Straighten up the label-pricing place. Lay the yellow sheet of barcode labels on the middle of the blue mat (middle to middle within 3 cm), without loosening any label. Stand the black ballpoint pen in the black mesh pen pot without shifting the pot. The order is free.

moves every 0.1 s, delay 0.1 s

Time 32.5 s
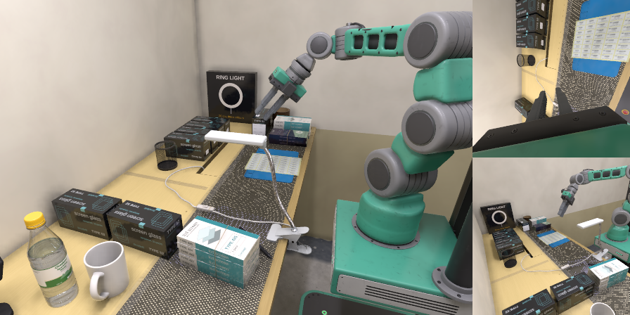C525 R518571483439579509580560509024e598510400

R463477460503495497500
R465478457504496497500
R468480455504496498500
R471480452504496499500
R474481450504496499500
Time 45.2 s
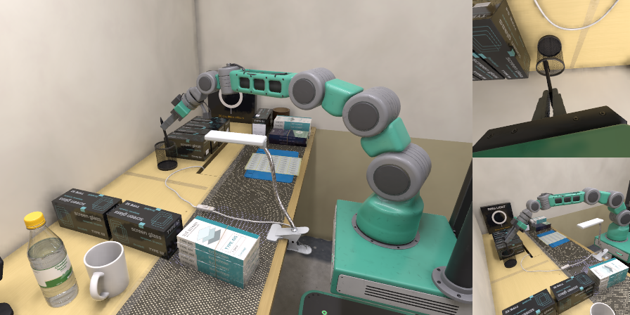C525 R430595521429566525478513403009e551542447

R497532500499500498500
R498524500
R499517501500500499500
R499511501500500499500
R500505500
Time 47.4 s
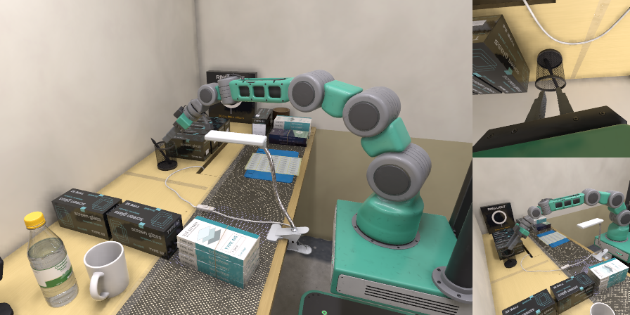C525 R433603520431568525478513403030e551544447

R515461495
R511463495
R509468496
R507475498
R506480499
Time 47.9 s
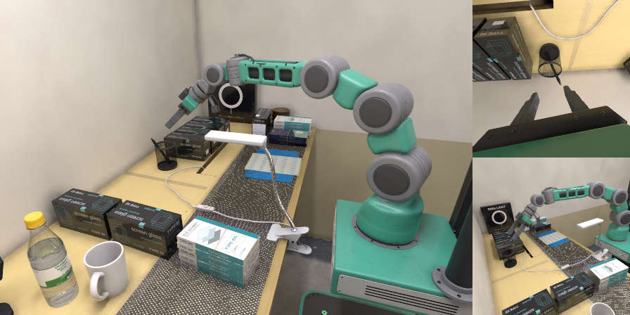C525 R439586517431568525478513403060e557534443

R503489499
hold
hold
hold
hold
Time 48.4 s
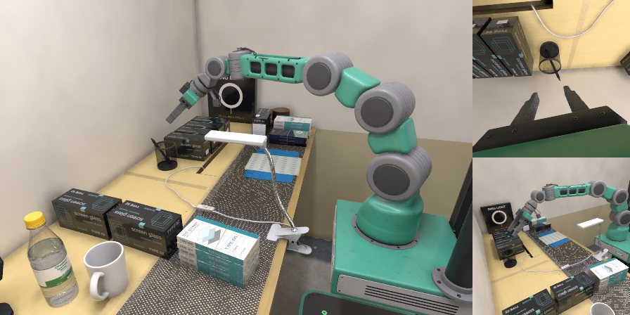C525 R440582517431569524478513403060e558532442

hold
hold
hold
hold
hold
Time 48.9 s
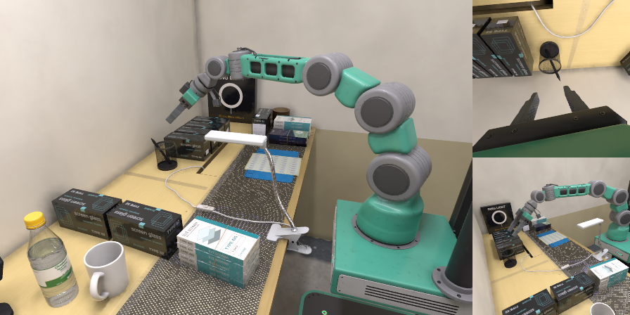C525 R440582517431569524478513403060e558532442

done
